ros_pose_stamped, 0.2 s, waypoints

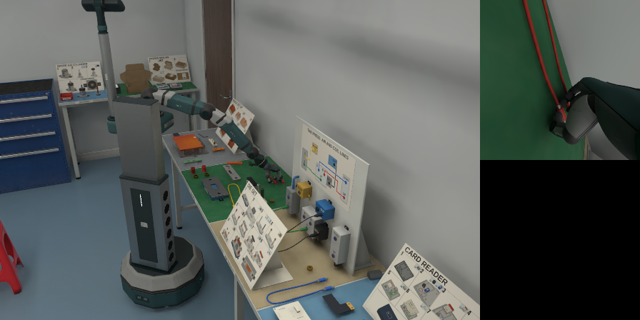R 166 -736 848, -36 -34 -87, 67 -74 1, 3, tips 17 34 105, 18 59 106, 6 43 71. Base. Camera -1942 -1248 2063, 85 30 -44, 33 -94 0
pose: {position: {x: 0.1661, y: -0.7356, z: 0.8484}, orientation: {x: 0.902, y: 0.348, z: -0.238, w: 0.095}}
gripper: {position: 0.0027}
thumb: {thumb_x: 0.0173, thumb_y: 0.0335, thumb_z: 0.1053}
index: {index_x: 0.0184, index_y: 0.0591, index_z: 0.1062}
middle: {middle_x: 0.0065, middle_y: 0.0433, middle_z: 0.0710}
base: {forward: 0.0000, left: 0.0000, turn_left: 0.000}

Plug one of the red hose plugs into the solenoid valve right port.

pose: {position: {x: 0.1659, y: -0.7356, z: 0.8478}, orientation: {x: 0.902, y: 0.348, z: -0.239, w: 0.094}}
gripper: {position: 0.0000}
thumb: {thumb_x: 0.0193, thumb_y: 0.0479, thumb_z: 0.0983}
index: {index_x: 0.0209, index_y: 0.0460, index_z: 0.1002}
middle: {middle_x: 0.0065, middle_y: 0.0433, middle_z: 0.0688}
base: {forward: 0.0001, left: 0.0000, turn_left: 0.001}
